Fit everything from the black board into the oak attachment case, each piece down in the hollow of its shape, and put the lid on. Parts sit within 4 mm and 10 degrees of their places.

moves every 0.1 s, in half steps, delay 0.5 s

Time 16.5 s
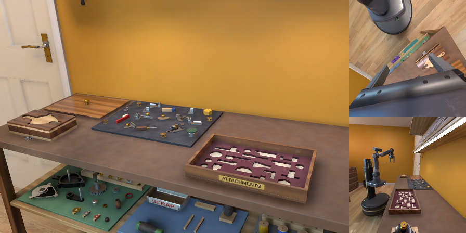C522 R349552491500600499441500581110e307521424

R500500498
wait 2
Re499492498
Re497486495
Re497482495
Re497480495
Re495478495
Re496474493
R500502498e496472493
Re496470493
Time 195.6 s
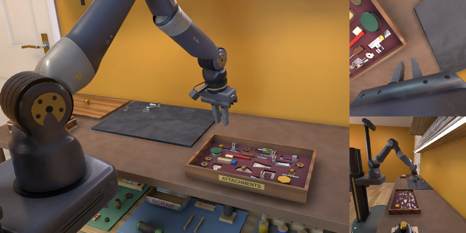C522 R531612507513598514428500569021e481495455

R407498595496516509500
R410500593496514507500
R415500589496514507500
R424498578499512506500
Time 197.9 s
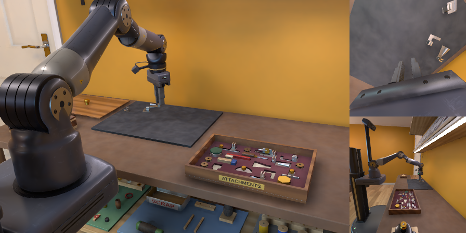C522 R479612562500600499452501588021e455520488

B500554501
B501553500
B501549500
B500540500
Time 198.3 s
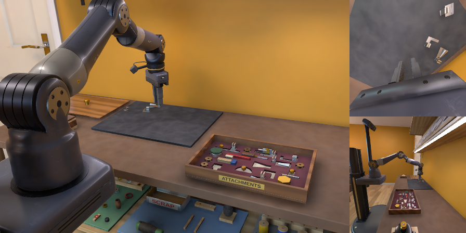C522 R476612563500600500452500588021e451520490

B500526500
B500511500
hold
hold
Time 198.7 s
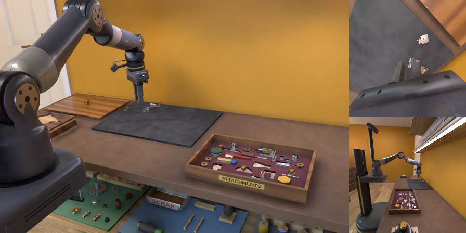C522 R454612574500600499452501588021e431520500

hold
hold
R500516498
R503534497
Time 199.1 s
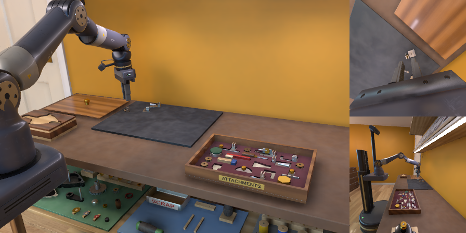C522 R443612579500600499452501588021e420520505

R503542497
R502540499
R500528498
R500516498
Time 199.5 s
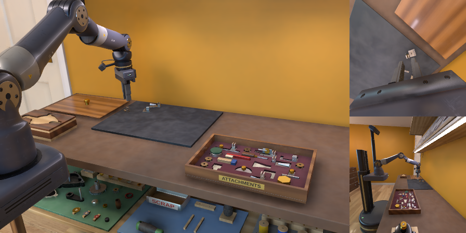C522 R444612579500600499452501588021e420520505

R500506498
hold
hold
R500498498500500500486
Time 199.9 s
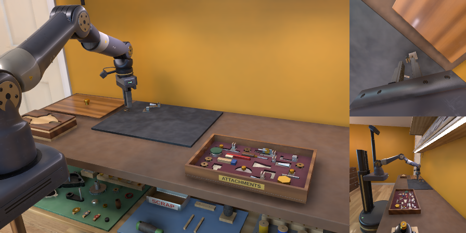C522 R444621579500600499452501588021e421525507

hold
hold
hold
hold
hold
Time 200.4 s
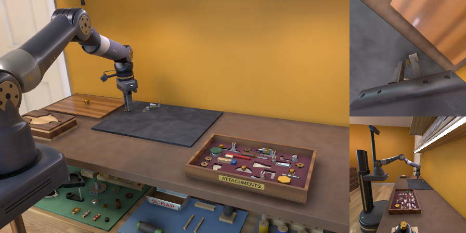C522 R444623579500600499452501588021e421527507

R499498498500500500497
R499498498500500500497
R500498498500500500497
R500498498500500500497
R500498498500500500497
R500498498502500500497
R500498498502500500497
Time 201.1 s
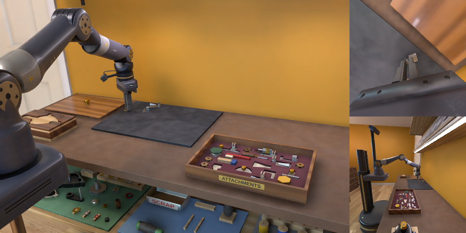C522 R444623579500600499452501588009e421527507

R500498498500500500497
R500498498500500500497
R500498498500500500497
R500492498500500500497
R500482498500500500497
R501468496500502500497
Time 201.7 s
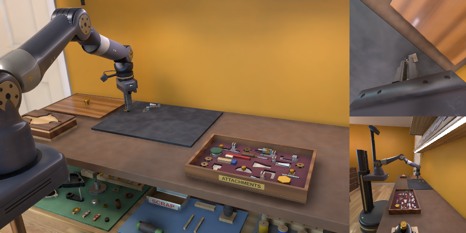C522 R444623579500600500452500588009e421526507

R501456494500502500497
R511454482500504500497
R524464461500508500497
R540476436500514500500
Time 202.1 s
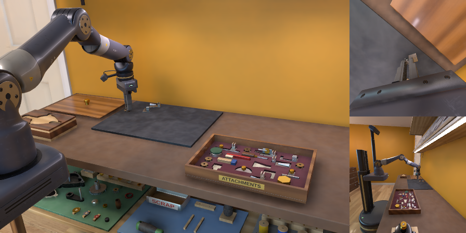C522 R444623579500600499452500588009e421526507

R555488410500520502497
R564496396500522502500
R567498393500524500497
R570498389500524500497
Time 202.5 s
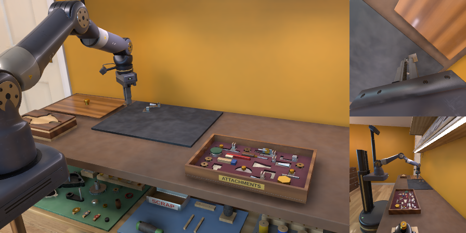C522 R445615577500600499454501589009e421520505

R570498387500524500497
R570498387498524500500
R568498387498524500500
R568498387498526500500
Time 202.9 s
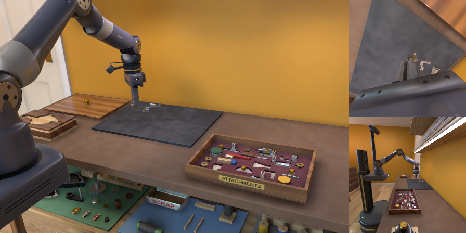C522 R456612560499600500466500594009e427507496

R568498389500526500500
R570498389500524498500
R567500391499524498500
R567498391498524500500
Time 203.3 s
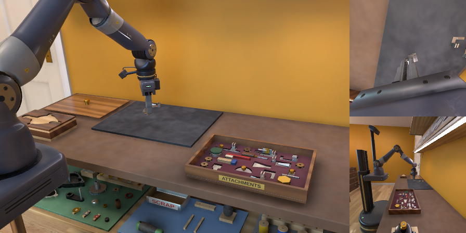C522 R472612535499600500484500599009e436497484

R567498391500524500500
R568498387500524500500
R568500387498524500500
R567502391498524500500
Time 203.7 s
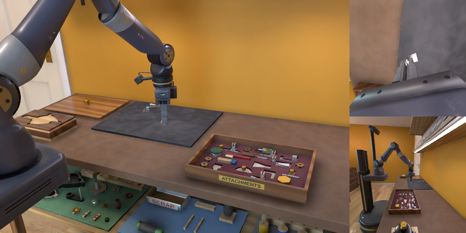C522 R487612511499600500503500600009e445493471

R567506393498524500500
R562508398498524500500
R554510414500520498500
R535508441500512498500
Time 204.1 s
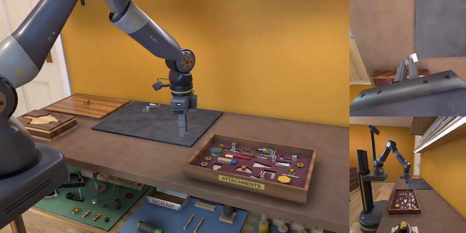C522 R502612487499600501522500598009e453492458

R519506465498506500500
R508504485498504500500
hold
hold
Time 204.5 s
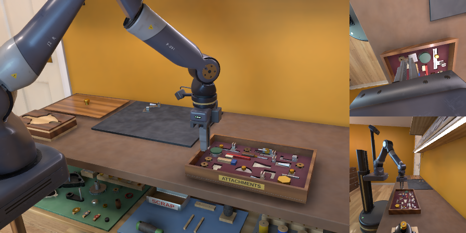C522 R517613463499600500540501592009e461495445

hold
hold
hold
R498498501
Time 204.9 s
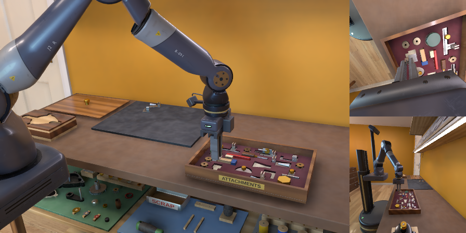C522 R523615454499600500546501589009e465497440

R497498503
hold
hold
hold
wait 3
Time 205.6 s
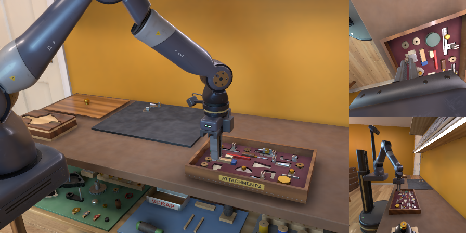C522 R522615455499600500546501589009e464497441

R498512500
R499526498
R499530498
R498526500
R498518500
R498514500
R500510500
R500506500
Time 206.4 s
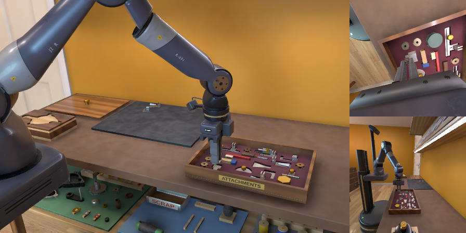C522 R522619454499600500546501589009e466499441

hold
hold
R498500500500500500510
R498500500500500500505
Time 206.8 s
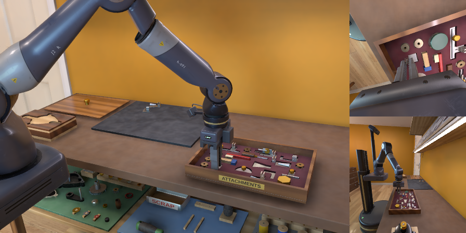C522 R522623454499600500546501589009e468502441

hold
hold
hold
hold
hold
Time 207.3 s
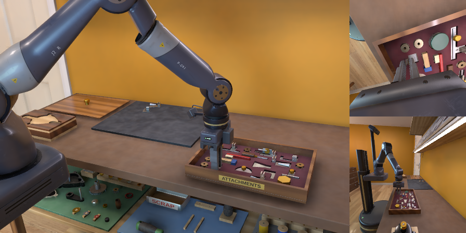C522 R522624454499600500546501589017e468502441

hold
R498494500
R498486500
R498476501
R497466503
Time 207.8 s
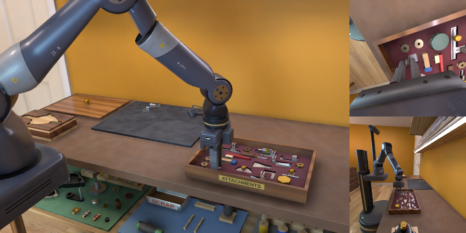C522 R522624454499600500546501589014e468502441

R489466518500500500507
R480472540502498500500
R468482566500494500500
R455490594500492500500
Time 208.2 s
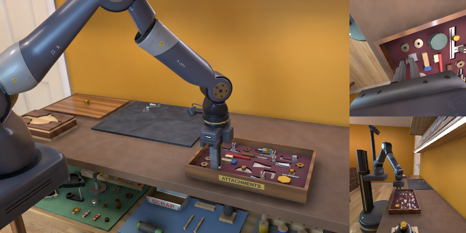C522 R522622454499600500546501589014e467501441

R447498611500492500500
R444500614500490500500
R443498616502490500500
R442498620502492500500
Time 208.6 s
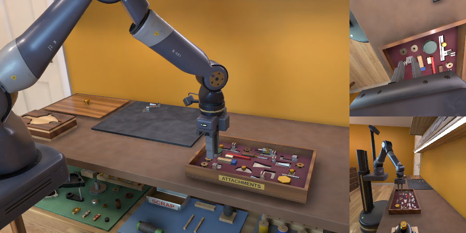C522 R519616461499600500545500589021e464497443

R443500616500492500500
R443500618500490500500
R443498618502490500500
R443498618502490500500
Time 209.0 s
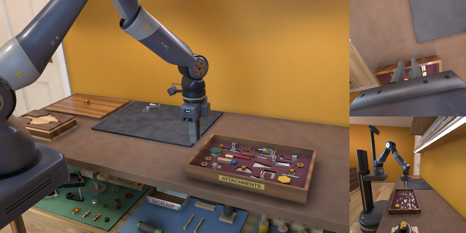C522 R508615485499600499538501592021e458495456

R443498616502490500500
R444498614502492500500
R443500618500492500500
R443500618500490500500
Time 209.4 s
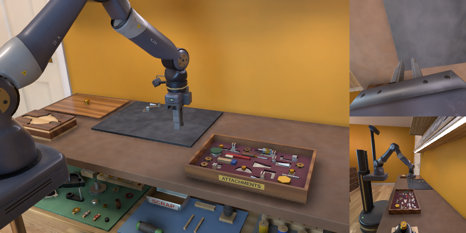C522 R495615511500600499532501595021e451498470

R444500614502490500500
R444502614502490500500
R448506605502492500500
R459508587502494500500
